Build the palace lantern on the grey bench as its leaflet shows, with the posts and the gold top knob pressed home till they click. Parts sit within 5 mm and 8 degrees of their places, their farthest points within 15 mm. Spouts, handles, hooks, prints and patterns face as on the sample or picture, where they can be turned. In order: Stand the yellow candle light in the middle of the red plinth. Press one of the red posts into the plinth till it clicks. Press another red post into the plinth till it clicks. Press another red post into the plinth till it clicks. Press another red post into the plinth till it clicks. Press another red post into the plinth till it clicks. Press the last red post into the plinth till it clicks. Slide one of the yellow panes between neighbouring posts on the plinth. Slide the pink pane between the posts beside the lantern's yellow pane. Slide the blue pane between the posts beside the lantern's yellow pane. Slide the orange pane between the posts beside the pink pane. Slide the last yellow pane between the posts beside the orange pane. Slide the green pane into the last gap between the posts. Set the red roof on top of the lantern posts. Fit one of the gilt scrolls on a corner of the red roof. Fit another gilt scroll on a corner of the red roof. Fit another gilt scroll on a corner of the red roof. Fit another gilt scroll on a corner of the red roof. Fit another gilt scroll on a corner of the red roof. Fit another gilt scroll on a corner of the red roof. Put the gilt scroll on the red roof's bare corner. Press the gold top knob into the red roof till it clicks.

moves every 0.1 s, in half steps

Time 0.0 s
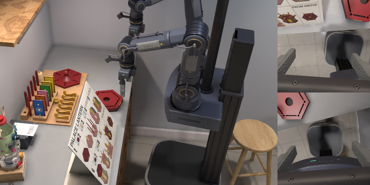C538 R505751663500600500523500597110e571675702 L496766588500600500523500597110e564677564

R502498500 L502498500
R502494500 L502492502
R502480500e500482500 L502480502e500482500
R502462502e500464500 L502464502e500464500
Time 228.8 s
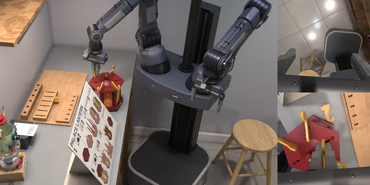C538 R458772625499600500407500536005e514663642 L582751545500600500418500557110e630662599

R533486518500538498500
R535488518500538500500
R533488518500536500500
R533488518500536500500
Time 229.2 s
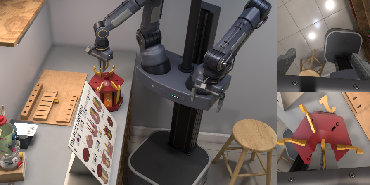C538 R465770629500600499421500561005e524662643 L582751545500600500418500557110e630662599

R533490516500538500500
R535492516500538500500e551508487
R535494516500538500500
R535498514500536498500
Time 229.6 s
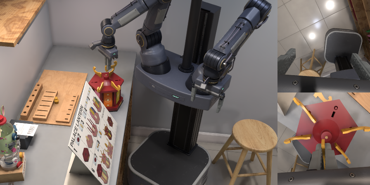C538 R471768632499600500439500580005e535664641 L582751545500600500418500557110e630662599

R537504514500536498500
R535510514500538500500
R535516512500538500500
R531526512500532500500
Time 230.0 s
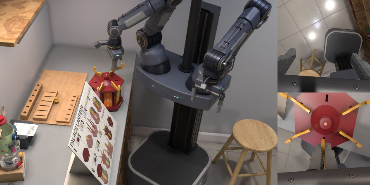C538 R480771634500600500467500595005e544667639 L582751545500600500418500557110e630662599

R527536510500526500500
R520548507500520500500
R510554507500512500500e468506472
R504542504e467504478
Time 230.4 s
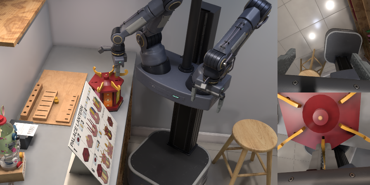C538 R484782635500600500480500598005e542669633 L582751545500600500418500557110e630662599

R502524502
hold
hold
hold
R500500502
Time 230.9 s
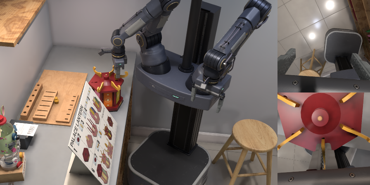C538 R484784635500600500480500598005e539669632 L582751545500600500418500557110e630662599

hold
R500504502
R502508500
R500508500
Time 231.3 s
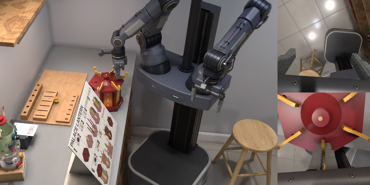C538 R484785635500600500480500598005e538669632 L582751545500600500418500557110e630662599

R500504502
R500502504
R500502506
R500502508
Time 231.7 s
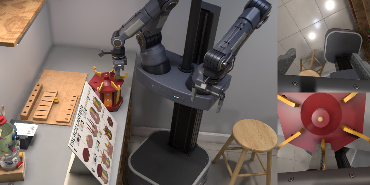C538 R484785635499600500480500598005e537669632 L582751545500600500418500557110e630662599

hold
R500504504
R500506502
R500508500
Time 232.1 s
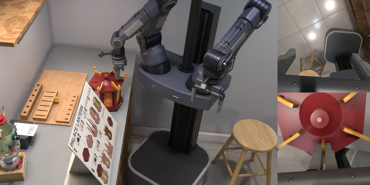C538 R484786636500600500480500598005e536669631 L582751545500600500418500557110e630662599

R502510500
R502508500
hold
hold
R500500502
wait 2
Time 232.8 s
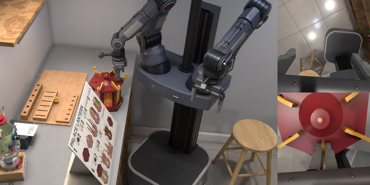C538 R484788635499600500480500598005e534669630 L582751545500600500418500557110e630662599

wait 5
R500500502500500500517
hold
hold
hold
hold
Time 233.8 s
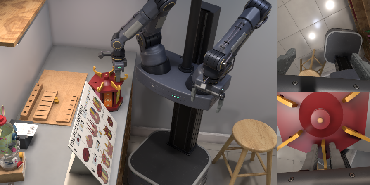C538 R484788635500600500480500598022e534669630 L582751545500600500418500557110e630662599

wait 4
R502498502
R502494502
R500484502
R500472502
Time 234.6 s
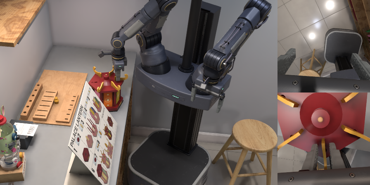C538 R484785635500600500480500598022e536669631 L582751545500600500418500557110e630662599

R498456502500502498500
R494448498500502494500
R479454489501506486500
R461464480503512476500
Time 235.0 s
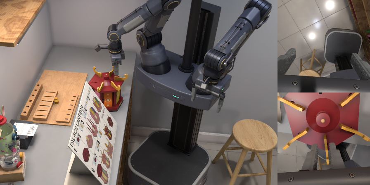C538 R481775633507600501483500599022e540669634 L582751545500600500418500557110e630662599

R449476475506516470500
R446482471504516468500e399518456
R446488469502518466500e388526459
R446496469500518466500e388534467
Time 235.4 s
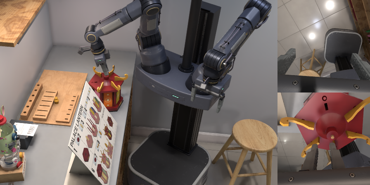C538 R469772626532595502496500600022e519672625 L582751545500600500418500557110e630662599

R446502469500516466500e388544471
R446508467498516466500e389552475
R446516467496518466500e389562479
R446528467496518468500e391572483
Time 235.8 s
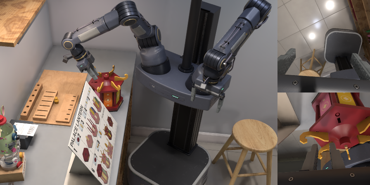C538 R457775618555583495509500600022e494683619 L582751545500600500418500557110e630662599

R446550469496518468500e391588485
R454570471496516472500e400596490
R467590480495510480500e420594493
R483602491497506490500e444588491
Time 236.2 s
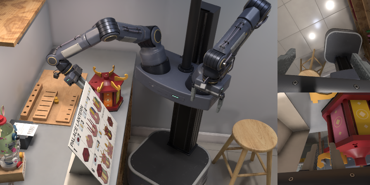C538 R447791613569571488518499598022e473703616 L582751545500600500418500557110e630662599

R494610498e463580488
R500608500e473572490
R502596500e478566493
R502580502e482560495
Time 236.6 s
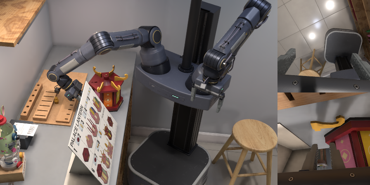C538 R447814613570570487519499598022e466720614 L582751545500600500418500557110e630662599

R500556502
R502536500
R502516500
hold
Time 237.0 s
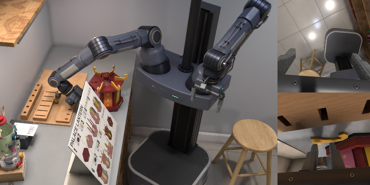C538 R447821613570571487519500598022e464727614 L582751545500600500418500557110e630662599

hold
R502498502
R508500502
R514504501
R512508501
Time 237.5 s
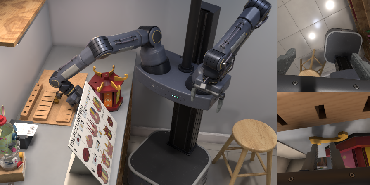C538 R449822613569571487519500598022e465726614 L582751545500600500418500557110e630662599

R508508500
R504506500
hold
R498502502
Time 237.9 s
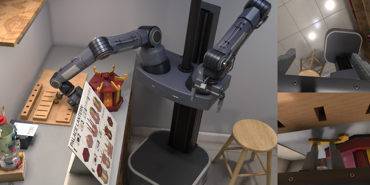C538 R449823613570571487519500598022e465727614 L582751545500600500418500557110e630662599

R494502502
R488502503
R484502503
R480502503
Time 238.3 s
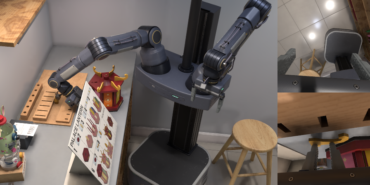C538 R447822613570570487519500598022e463728615 L582751545500600500418500557110e630662599

R478502503
R480502505
R482502505
R484502503
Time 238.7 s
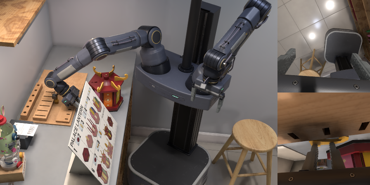C538 R442822613570570487519500598022e461730617 L582751545500600500418500557110e630662599

R488502503
R492498503
R496494504
R498486508
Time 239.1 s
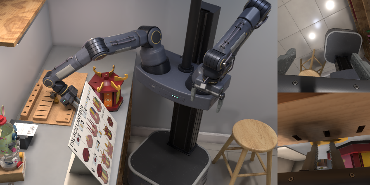C538 R440822613570571487519500598022e460731618 L582751545500600500418500557110e630662599

R497482514500500500540
R495486516500500500540e500500500
R495494514500500500540e498500504
R500498508500500500540e498502502
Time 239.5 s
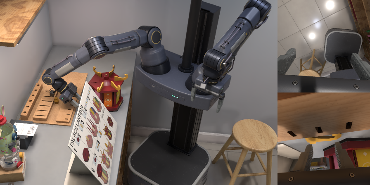C538 R439820616570571487519500598050e459729619 L582751545500600500418500557110e630662599

R500498504500500500540
R502498502500500500531
hold
hold
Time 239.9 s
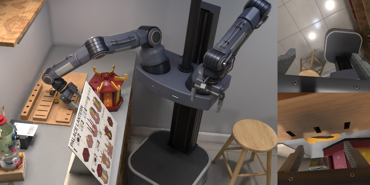C538 R439820616570571487519500598078e459729619 L582751545500600500418500557110e630662599

hold
hold
R500500500
R500504500
R502508500500502500500
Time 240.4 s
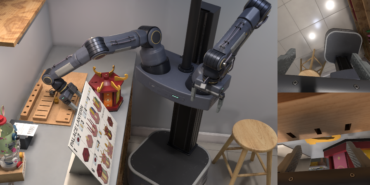C538 R439820616570570487519500598088e459730619 L582751545500600500418500557110e630662599

R502510500500504502500
R502510502500504502500
R502510502
R502510500
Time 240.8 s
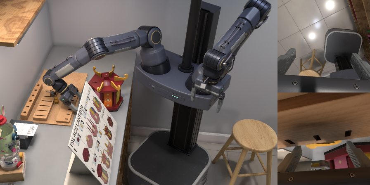C538 R439823616569571485521500598088e459731619 L582751545500600500418500557110e630662599

R502510500
R502508502
R500506502
R502498502
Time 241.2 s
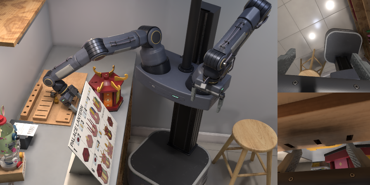C538 R439824616569571485521500598088e459732619 L582751545500600500418500557110e630662599

hold
hold
hold
R500498500
hold
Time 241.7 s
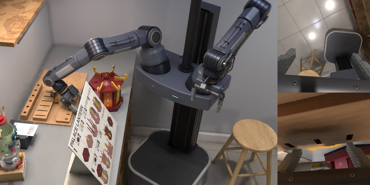C538 R439824616569571485521500598088e459732619 L582751545500600500418500557110e630662599

R500498502500500500460
R500498502498500500460
R502498502498500500460
hold
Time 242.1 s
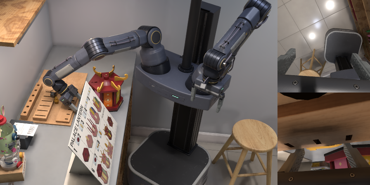C538 R439824616569571485521500598072e458732619 L582751545500600500418500557110e630662599

R502498500500500500460
R502498500500500500490
R502498500500500500490
R500498502500500500490
hold
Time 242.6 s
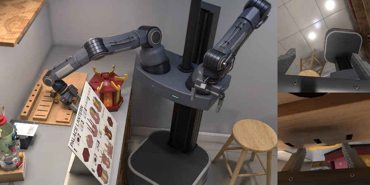C538 R439824616569571485521500598071e458732619 L582751545500600500418500557110e630662599

R502500502
hold
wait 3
R502486500
R500474500
